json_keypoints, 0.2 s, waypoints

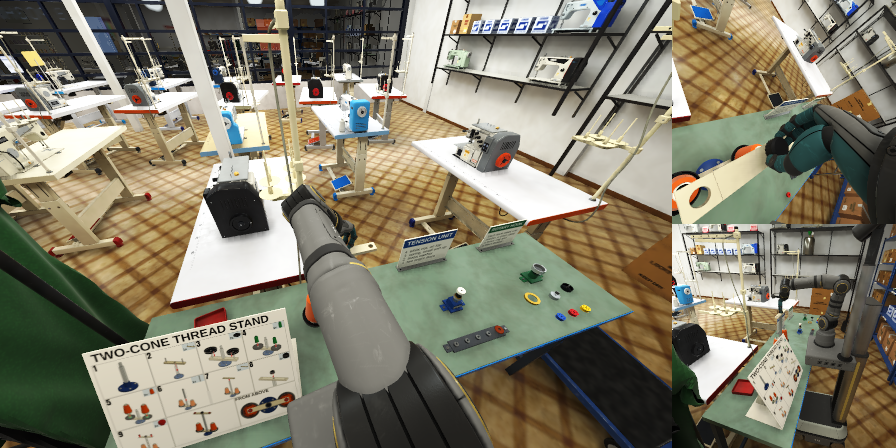R 390 -27 355, 0 1 -100, 37 -93 -1, 22, tips 13 21 104, 19 56 106, 3 56 106. Base. Camera 19 128 775, 71 -27 -64, -36 -93 0
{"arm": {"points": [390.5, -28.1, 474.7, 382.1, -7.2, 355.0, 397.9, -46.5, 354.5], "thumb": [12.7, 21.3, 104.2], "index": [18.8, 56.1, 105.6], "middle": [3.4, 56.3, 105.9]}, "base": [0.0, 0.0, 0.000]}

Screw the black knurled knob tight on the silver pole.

{"arm": {"points": [388.8, -26.4, 475.6, 391.0, -12.7, 355.7, 386.0, -39.2, 355.6], "thumb": [14.2, 34.0, 101.1], "index": [17.0, 45.6, 102.7], "middle": [3.8, 47.3, 102.6]}, "base": [0.0, 0.1, 0.000]}
